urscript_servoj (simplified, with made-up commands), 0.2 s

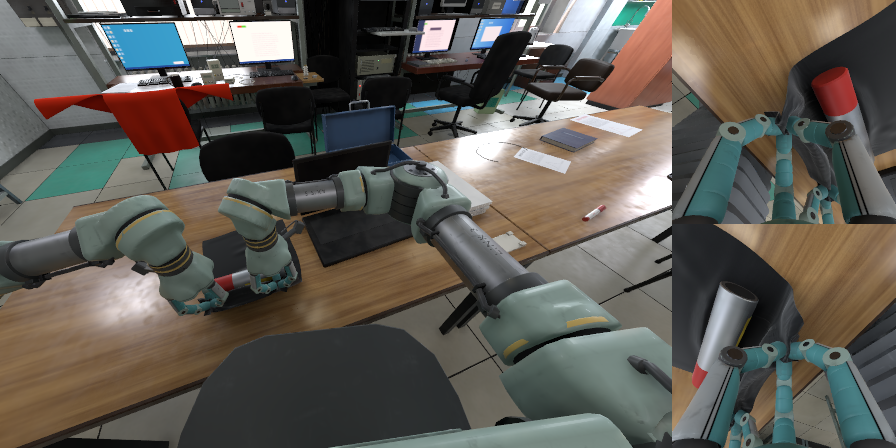R joints 86 -1 -90 97 -130 111 47, 397 101 830, 0 -1 -100, -96 -26 1, 2, tips 0 -6 143, 6 7 143, -10 6 140. L joints 78 57 -80 134 -133 116 53, 360 246 831, 0 0 -100, 97 26 0, 1, tips 0 9 143, 6 -4 141, -8 -5 141. Torso joints 266. Base. Head -6 45. Camera 106 -6 1304, 70 -8 -71, -10 -99 0
right: servoj([1.5003, -0.0227, -1.5630, 1.6937, -2.2700, 1.9421, 0.8172])
right: rq_move(252)
right: set_thumb([0.000, -0.006, 0.143])
right: set_index([0.006, 0.007, 0.143])
right: set_middle([-0.010, 0.006, 0.140])
left: servoj([1.3632, 0.9927, -1.3929, 2.3353, -2.3278, 2.0238, 0.9175])
left: rq_move(253)
left: set_thumb([0.000, 0.009, 0.143])
left: set_index([0.006, -0.004, 0.141])
left: set_middle([-0.008, -0.005, 0.141])
set_torso([0.266])
set_base([0.000, 0.000, 0.0000])
set_head([-0.1048, 0.7843])

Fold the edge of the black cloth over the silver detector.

right: servoj([1.5511, -0.0604, -1.5629, 1.4920, -2.2161, 1.9251, 0.6627])
right: rq_move(219)
right: set_thumb([0.000, 0.017, 0.127])
right: set_index([-0.022, -0.013, 0.118])
right: set_middle([0.011, -0.006, 0.125])
left: servoj([1.4280, 0.9732, -1.4019, 2.1689, -2.2928, 2.0326, 0.7696])
left: rq_move(220)
left: set_thumb([0.000, -0.012, 0.129])
left: set_index([-0.019, 0.011, 0.120])
left: set_middle([0.016, 0.009, 0.122])
